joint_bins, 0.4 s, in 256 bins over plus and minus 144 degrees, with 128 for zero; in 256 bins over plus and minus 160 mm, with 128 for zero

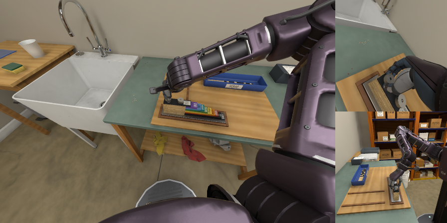R joints 127 35 -126 127 67 -60 94, 465 -76 960, -1 0 -100, 100 7 -1, 19, tips 12 25 104, 21 55 105, 6 57 105, -8 36 47, -18 35 42. Torso joints 589. Base. Camera 125 -15 1304, 61 -11 -79, -18 -98 0

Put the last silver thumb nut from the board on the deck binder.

133 110 122 119 148 118 160 13 128 128 128 128 128 128 128 128 128 128 128 128 128 128 128 127 128 128 128
